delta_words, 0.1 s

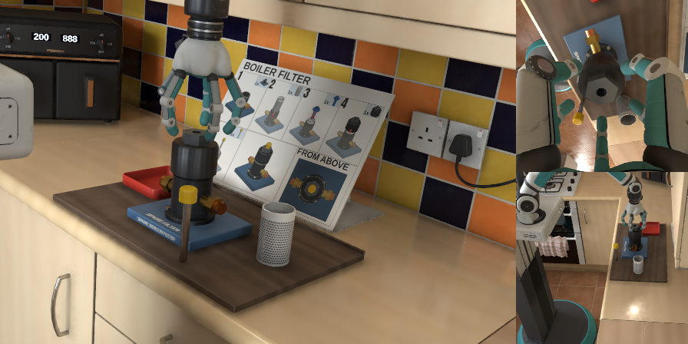R -76 271 1089, 1 100 0, 90 0 -44, 89, tips 0 -54 147, 50 -16 147, 31 42 147, -31 42 147, -49 -16 147. Base. Camera 477, 3 30 95, 99 -11 0

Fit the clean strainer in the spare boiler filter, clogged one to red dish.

R down 24 tipaway 0 open 7t500498500i503499500m502502500r498502500l496499500 B500500500
